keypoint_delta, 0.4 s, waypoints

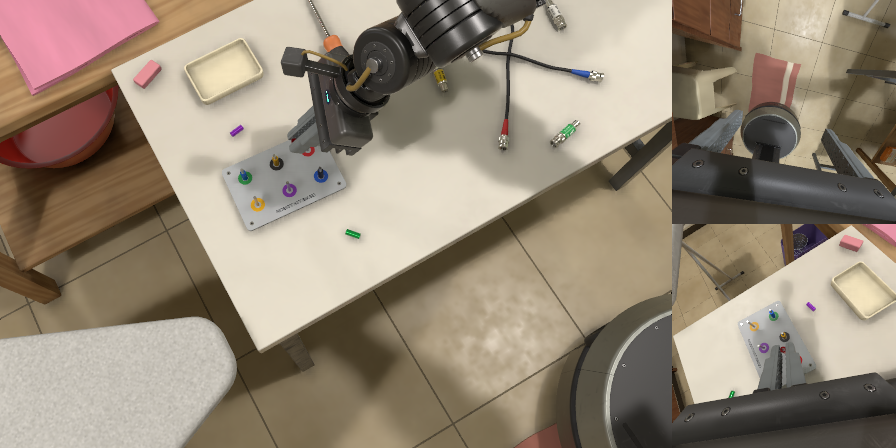R -67 779 365, -57 82 -10, -16 0 99, 7. L 301 724 -232, 0 100 0, -49 0 87, 110. Camera 1671, -2 95 30, 100 2 0

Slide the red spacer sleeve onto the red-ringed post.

R512509514500500508502500494 L500500499
